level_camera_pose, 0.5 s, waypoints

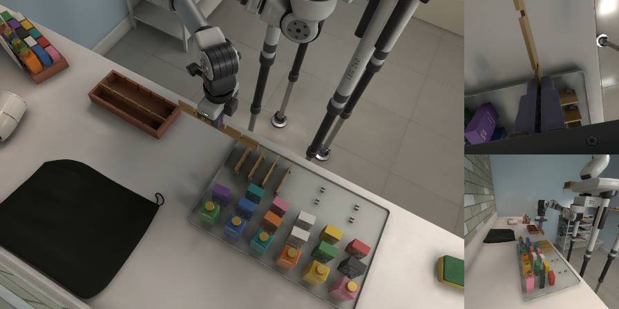R 5 770 496, 0 100 0, 51 0 86, 2. Base. Camera 901, 5 89 46, 100 -5 0
R501692374500600500551500586002 B500500500

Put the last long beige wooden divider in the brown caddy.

R457691401500600500553500585000
